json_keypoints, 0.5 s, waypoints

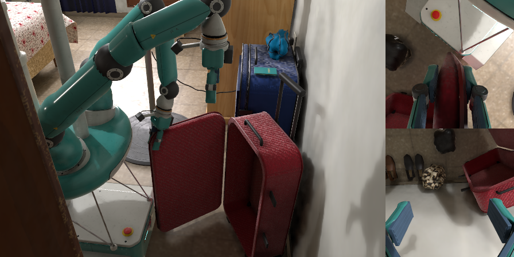R 551 -162 960, 0 0 -100, 0 100 0, 96. L 306 77 575, -27 -22 -94, -61 80 -1, 31. Camera 615 -963 1420, -12 80 -58, 99 14 -1
{"right": {"points": [551.6, -161.6, 1079.5, 551.4, -219.5, 959.5, 551.4, -103.6, 959.6]}, "left": {"points": [338.8, 103.3, 687.9, 291.0, 97.7, 575.1, 321.8, 57.2, 575.5]}}

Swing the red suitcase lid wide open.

{"right": {"points": [551.5, -161.7, 1079.5, 551.4, -219.6, 959.5, 551.4, -103.6, 959.5]}, "left": {"points": [333.1, 110.9, 687.9, 285.9, 106.8, 575.1, 313.3, 67.9, 575.1]}}
